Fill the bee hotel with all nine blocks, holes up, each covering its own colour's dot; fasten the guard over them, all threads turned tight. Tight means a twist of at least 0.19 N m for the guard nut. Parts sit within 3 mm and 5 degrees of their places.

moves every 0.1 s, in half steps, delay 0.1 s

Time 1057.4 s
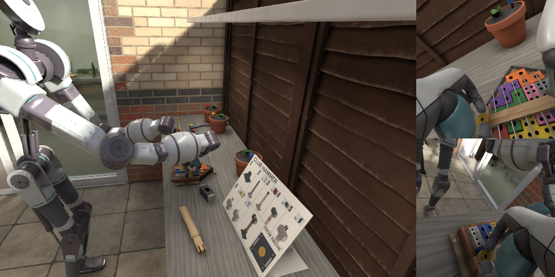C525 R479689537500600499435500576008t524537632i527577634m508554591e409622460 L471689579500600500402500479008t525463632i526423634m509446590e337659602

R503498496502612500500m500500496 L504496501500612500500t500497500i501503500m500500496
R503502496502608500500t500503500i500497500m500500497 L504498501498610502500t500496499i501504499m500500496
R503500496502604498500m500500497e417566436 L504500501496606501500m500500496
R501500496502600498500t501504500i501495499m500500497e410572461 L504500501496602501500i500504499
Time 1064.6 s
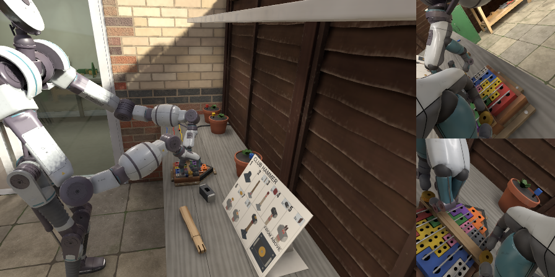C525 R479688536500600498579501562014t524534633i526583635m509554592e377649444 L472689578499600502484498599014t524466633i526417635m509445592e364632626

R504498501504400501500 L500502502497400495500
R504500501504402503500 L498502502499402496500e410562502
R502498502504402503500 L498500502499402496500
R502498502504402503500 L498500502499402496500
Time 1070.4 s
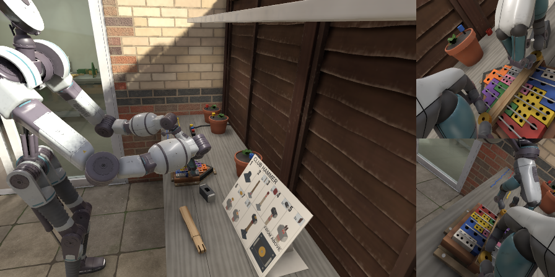C525 R479688536499600498489502599007t524538633i526576635m509554587e399631444 L471689579500600502408499538008t525463632i526423634m509446587e341650622

R501502496504598499500i501495499m500500497 L504500501496600501500i500503499
R499502496502596498500t500505498i500494498m500500497e425556469 L504500501496596501500t499496499
R497502495500594498500t501506498i501493497m500501497 L502502498497594504500i501503499m500500499
R497502495500594498500 L502500498497594504500
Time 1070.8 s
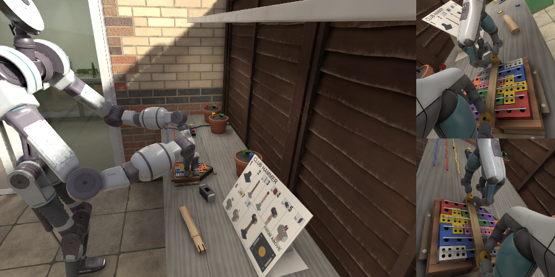C525 R479688536499600499554501584007t524538633i526576635m509555584e385641438 L472689578501600501452499588008t524462632i526423635m509445585e355638629

R496504497500596498500t501507498i501492497m500500498 L502500498498596502500
R496504499500602500500t501507497i501491496m500500498 L501500496500602502500i500504499m500500501
R496504499500608500500 L501502496500610502500
R496506499498614500500t502508497m500501498 L501500496501616504500
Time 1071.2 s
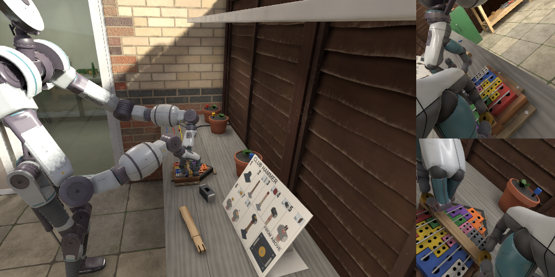C525 R479688535499600501596501529007t524538633i526576635m509555581e373653449 L472689578501600500521500598007t524462632i526423635m509445585e374625622

R494504501496610499500 L500500498501610504500
R496504501496572499500 L500500498501572504500
R497504504496530499500 L502500500502530502500
hold
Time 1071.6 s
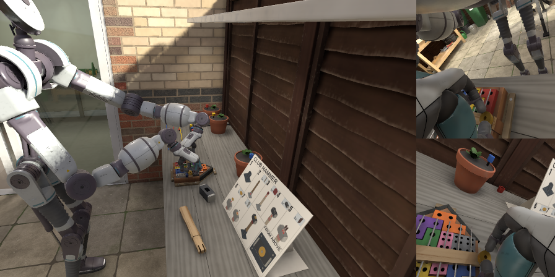C525 R479688535500600501597500477007t524538633i526576635m509556580e367658466 L472689577500600500567500574007t524462632i526423635m509445585e387615611

hold
R500500500500500500500 L500500500500500500500
hold
Rt501508497m500500499
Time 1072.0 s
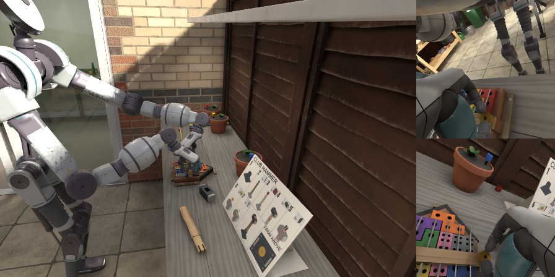C525 R479688535500600501597500477007t524538633i526576635m509556580e367658467 L472688577500600500567500574007t524462633i526423635m509445585e387615612

Lt501498500m500500501
R500500500 L500500500
hold
Lt501496499i501505498m500500499
Li501506498m500500498
Lt501495498
Rt501504498i501496498 Lt501498499i501503499
Rt500499500i500501500 Lt500500499i500500499m500500501
Lt500501500i500499500
Rt500499500
Rt500498500i500503500m500499503 Lt500502500i500498500m500500501
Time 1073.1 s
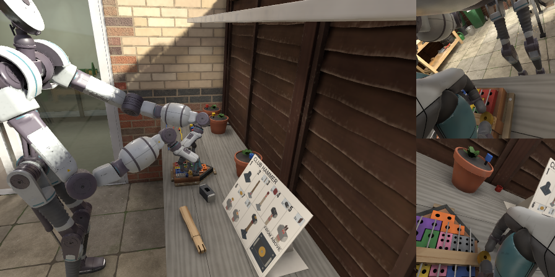C525 R479687535500600500597500477008t524537633i526577635m509556579e367658467 L472688577500600500567500574008t524462633i526423635m509445585e387615611

Rt500495500i499506500m500499507 Lt500503500i500498500
Rt500497500m500500507 Lt500504500i499495500
Rm499500508 Lm500500503
Rm499500506 Lm500500505
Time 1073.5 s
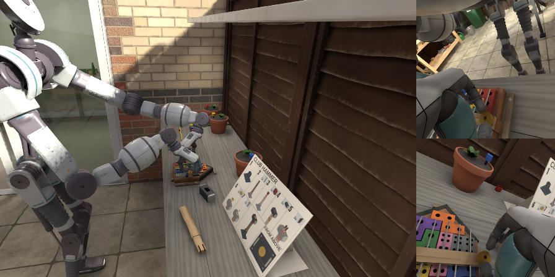C525 R479688535500600500597500477014t524534633i526582635m509555587e367658467 L472688577500600500567500574014t524466633i526418635m509445587e387615611

Rm500499505 Lm500500505
hold
Rm500500502 Lm500500502
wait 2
R502502502500454500500 L502502502500454500500
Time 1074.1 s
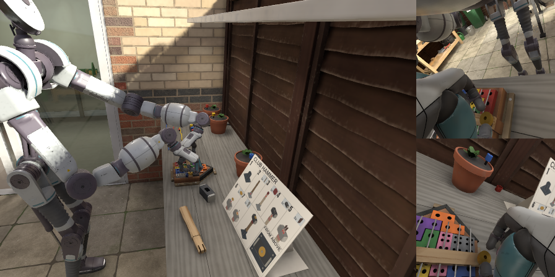C525 R479688535500600500597500477014t524534633i526583636m508554593e367658467 L472688577500600500567500574014t524466633i526418635m509446592e387615611

R503504505498408500500 L504504503500408500500
R502504498500386498500e541460369 L498504508500386500500
R502498502502388498500 L500498502498388498500
R504494499504394499500 L501498504498394498500
